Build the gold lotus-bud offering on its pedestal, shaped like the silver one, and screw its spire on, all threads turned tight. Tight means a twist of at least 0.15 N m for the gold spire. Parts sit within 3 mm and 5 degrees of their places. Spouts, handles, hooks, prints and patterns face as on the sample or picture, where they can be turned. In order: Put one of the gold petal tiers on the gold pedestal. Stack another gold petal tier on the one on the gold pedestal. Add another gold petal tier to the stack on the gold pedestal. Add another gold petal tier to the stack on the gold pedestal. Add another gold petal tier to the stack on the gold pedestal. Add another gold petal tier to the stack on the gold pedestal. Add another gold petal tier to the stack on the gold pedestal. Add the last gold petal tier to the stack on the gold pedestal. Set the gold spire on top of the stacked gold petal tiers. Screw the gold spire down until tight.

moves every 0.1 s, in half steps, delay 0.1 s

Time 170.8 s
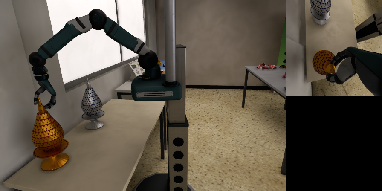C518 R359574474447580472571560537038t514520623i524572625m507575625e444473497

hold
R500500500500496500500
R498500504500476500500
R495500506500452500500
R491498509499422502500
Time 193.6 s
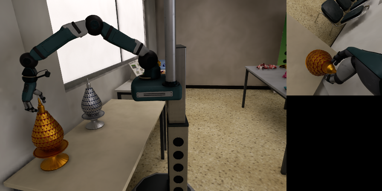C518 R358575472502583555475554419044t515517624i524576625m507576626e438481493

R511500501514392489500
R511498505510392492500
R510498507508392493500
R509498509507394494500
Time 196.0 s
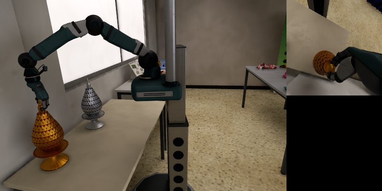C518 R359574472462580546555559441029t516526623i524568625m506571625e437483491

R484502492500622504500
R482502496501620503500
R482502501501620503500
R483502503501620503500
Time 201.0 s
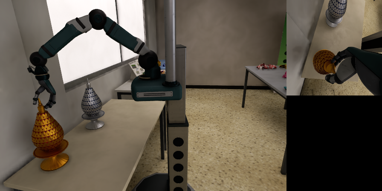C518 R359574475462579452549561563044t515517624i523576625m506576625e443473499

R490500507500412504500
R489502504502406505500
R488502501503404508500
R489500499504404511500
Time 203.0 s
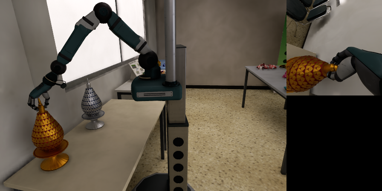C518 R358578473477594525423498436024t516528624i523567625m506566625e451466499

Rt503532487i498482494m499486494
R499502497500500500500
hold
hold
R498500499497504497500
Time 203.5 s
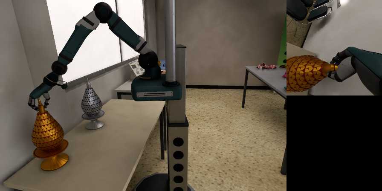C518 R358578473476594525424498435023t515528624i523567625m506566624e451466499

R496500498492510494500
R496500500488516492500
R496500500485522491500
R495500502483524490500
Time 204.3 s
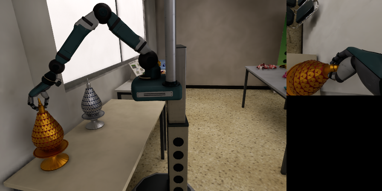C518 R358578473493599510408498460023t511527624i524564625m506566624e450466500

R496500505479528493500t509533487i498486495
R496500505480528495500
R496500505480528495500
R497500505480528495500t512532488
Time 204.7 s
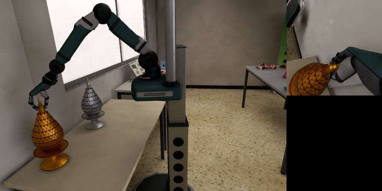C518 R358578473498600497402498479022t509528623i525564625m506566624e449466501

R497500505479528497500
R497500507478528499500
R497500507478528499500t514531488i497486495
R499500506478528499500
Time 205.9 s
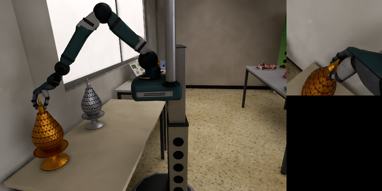C518 R358578474493595470401497515023t513528624i524565625m506566624e450466502

R498500504493508501500t513532487i497483494
R498500504488514503500
R500502504485516504500
R500502504483518503500t510525492i498487496m500489497
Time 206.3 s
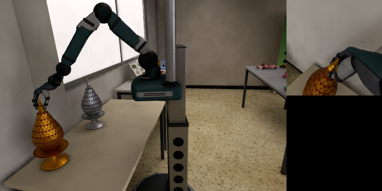C518 R358578474489593465402497521023t513528624i523565625m506566624e450466502

R498502504486514502500t503509498i499495499m500496499
R498502504490510502500t500499500i500501500m500501500
Rt500497500i500503500m500503500
Rt501496500i500505500m500505500
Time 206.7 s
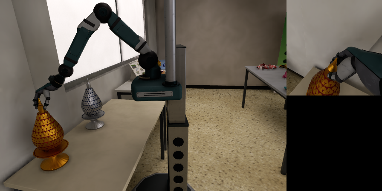C518 R358578474485590459404497528027t512525624i524567626m506568624e450466503

Rt502490500i500511500m500511501
Rt503490500i500508500m500507501
Rt502495501
Rt501500500
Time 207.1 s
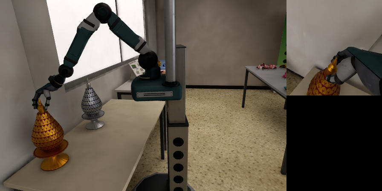C518 R358578474485590459404497529046t515516624i524576626m506576625e450466503

hold
R501498503
hold
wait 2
R499500497510490498500
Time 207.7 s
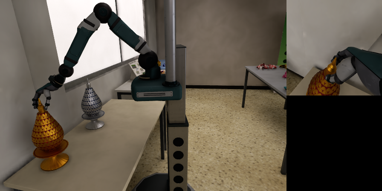C518 R358578474485590459404497529044t515517624i524576626m506576625e450465503

R497500497523478498500
R498498495536462499500
R499498493544450501500
R501498489551440504500
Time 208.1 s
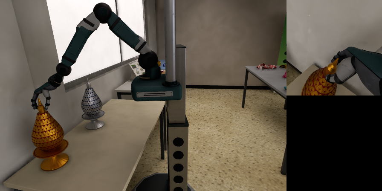C518 R358578474492596475401494508044t515517624i524576626m506576625e450466502

R501498489556432508500t500506500i500494500m500494500
R502500490554432512500t500512500i500488500m500488500
R503500493551436515500i500488500m500488500
R505502494540446514500t500509500i500494500m500495500
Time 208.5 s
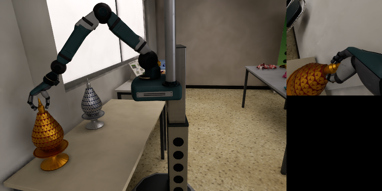C518 R358578474490599510409494459028t515525624i524568626m506568625e450466500

R504502495531460514500t500499500
R503502497518476508500t500511497i499493498m500495498
R503500499509488504500t500524492i498486496m500488495
R501500498t502533487i497482493m500484492
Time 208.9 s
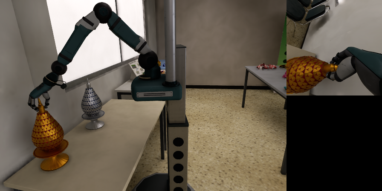C518 R358578473477594524423498437025t517526624i524566626m506566626e451466499

Rt501531488
Rt501532487i497481493m499483493
Ri498481494
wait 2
R501498498496504498500t500530489i497483495m500486494
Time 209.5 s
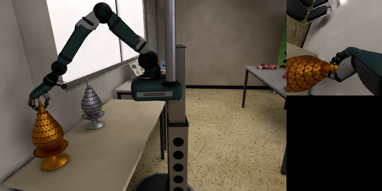C518 R358578474477594525423498436023t517527624i525566626m506565625e450466499

R500498500494508495500t500528490i497484495m500487494
R498498499491514491500t500526491i497485495m500487495
R497498501487520490500t500525492m500488495
R497498501483524490500t500523492i497487496m500489495
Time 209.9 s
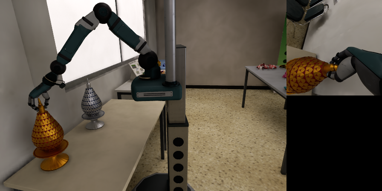C518 R358578473484597520417498444023t515527624i525565626m506565625e450466500

R499498502483524490500
R498498504482524492500t502523493m500490496
R498498504482526492500t504524492m500489496
R497498505482526492500t505525492m500488496
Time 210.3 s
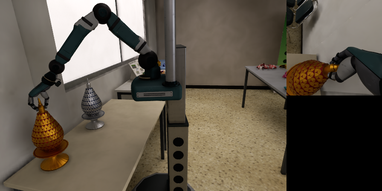C518 R358578473494599509408498461023t511527624i524564625m506565625e449467500

R497498505481526493500
R499496506480528495500t508525492i498488496
R499498506480528495500
R499498506480528495500t511524492
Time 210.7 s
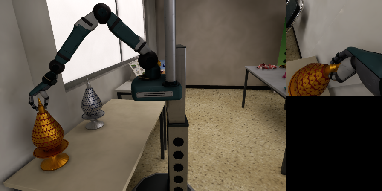C518 R358578473498600496402498480022t508527623i525563625m507565625e449466501

R499498506479526497500
R498498508481526498500t514523493i497490497
R500498509480526500500
R500500509480526500500t516522493
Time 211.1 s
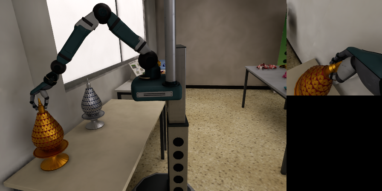C518 R358578473498598483400497498022t508527623i525563626m507566625e450466502

R500500509480526500500
R501500507482520501500t517521494m499488495
R500500504488516501500
R501500503493510501500t517521494
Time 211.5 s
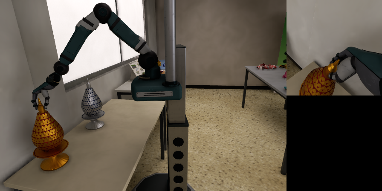C518 R358578474494596472401497513022t509527624i524564626m507565625e450466502

Rm499489496
R500500500497502501500
Rt517522493i497487495
hold
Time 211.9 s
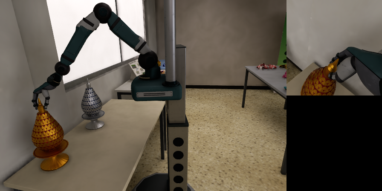C518 R358578474493595470401497515022t509528623i525565626m506565625e450466502

Rt517523492i497486495m499488495
Rt512518495i498489497m500491497
Rt505506499i499496499m500497499
Rt500499500i500501500m500501500
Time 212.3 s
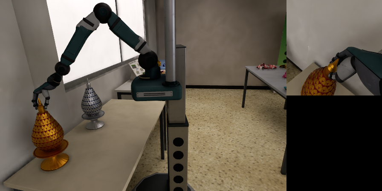C518 R358578474493595470401497515023t509527623i525565626m506566625e450466502

Rt500497500i500503500m500503500
Rt501495500i500505500m500505500
Rt505489501i499512500m501511500
Rt506490501i499509500
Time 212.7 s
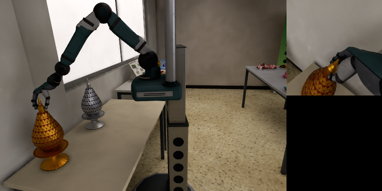C518 R358578474493595470401497515035t510521624i524572626m506572625e450466502

Rt505495501m500505500
Rt503500500
Rm500499500
Ri500499500
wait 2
R498500499510490498500
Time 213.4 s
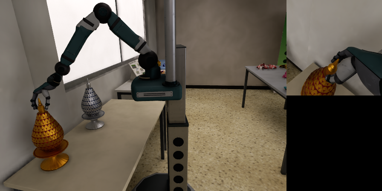C518 R358578474493595470401497515044t515517624i524576626m506576625e450466502

R497498497520478496500
R498498495529464494500
R499500493537452495500
R500500491543442498500
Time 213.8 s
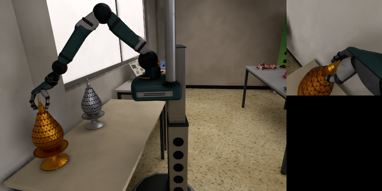C518 R358578474500599485400499496044t515517624i524576626m506576625e449467501

R502500490547434500500t500506500i500493499m500494500
R504500491544432505500t500512500i500487499m500488500
R503502493540436510500i500487500m500488500
R504502495533448511500t500511500i500493500
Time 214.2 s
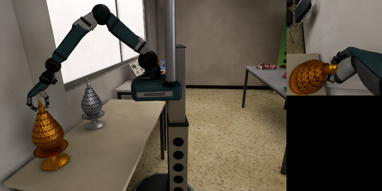C518 R358578473497598518413506451028t515524624i524567625m506568626e449468499

R503502497524460509500t500504499i499498499m500497499
R505502498515476505500t500518494i498491496m500492496
R503502497508488502500t502530488i498484494m499486493
R503502499502496501500t502533486i498481493m499485492
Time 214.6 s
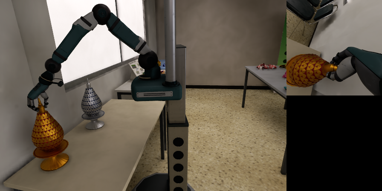C518 R358578473486594530427511433025t516526624i523567625m506565625e449467498

Rt502534486i498480494m499484493
hold
hold
R500500500497504497500
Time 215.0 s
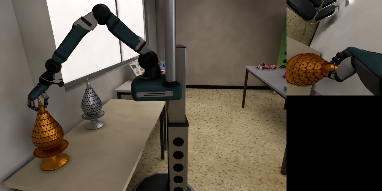C518 R358578473485594531428511432023t515527624i525566625m505565625e449467498

R500500500494510493500
R497500501491518491500
R497498503487524490500
R497498503485528489500
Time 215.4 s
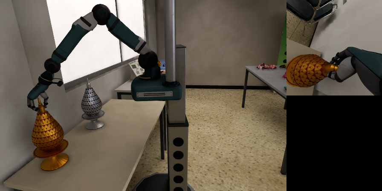C518 R358578473492596527422511438023t513527624i525564625m505565625e448468499

R497498503485528489500
R497498505485530491500
R497498505485532491500t509534486i496485494
R497498507484532492500
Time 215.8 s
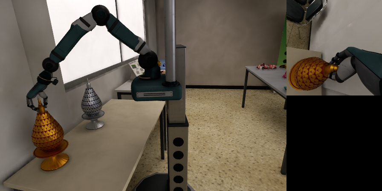C518 R358578473503598517412510454023t509526624i525563625m506565625e447469499

R497498507484532492500
R497498507484532492500t513535486
R497498507483532494500
R498498508482534496500
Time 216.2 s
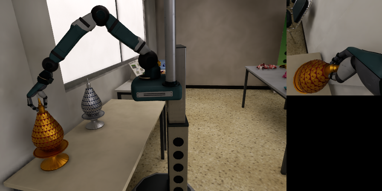C518 R358578473510599504404511473022t509527624i524563625m506565625e447469500

R498498508482532496500t514535485i497485494
R498498508482532496500
R498498508483530499500
R498498508485524500500
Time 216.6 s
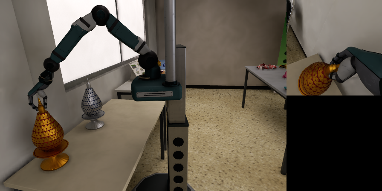C518 R358578473511599489401510494022t508527623i524562625m506566625e447468501

R499498506489518499500t516535485
R499500506494512499500
R499500506496508498500
Rt517535485i497484494
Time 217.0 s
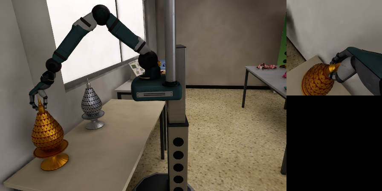C518 R358578473509598482401510504022t509527623i524563625m506566625e448468501

hold
hold
Rt518535485
hold
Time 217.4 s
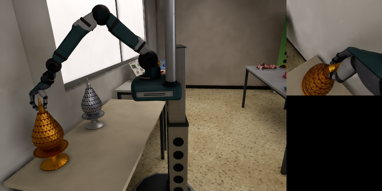C518 R358578473509598481401510504022t510527623i524563625m506566625e448468501

R497498505
hold
R497500505
hold
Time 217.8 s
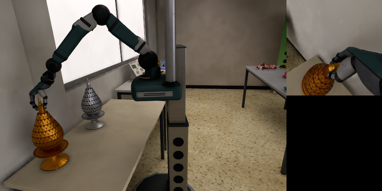C518 R358578473509598481401510504023t514527624i524563625m506565625e448468501

hold
Rt511527491i497487496m500488496
Rt504510498i499496499m500496499
Rt499499500i500501500m500501500
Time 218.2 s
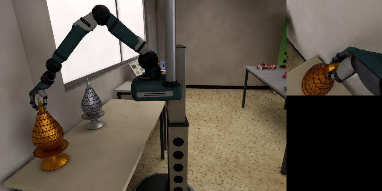C518 R358578474509598481401510504023t515526624i524564625m506565625e448468501

Rt499497500i500503500m500503500
Rt500496500i500505500m500505500
Rt501492499i500511499m500511500
Rt501494500i500509500m500507501
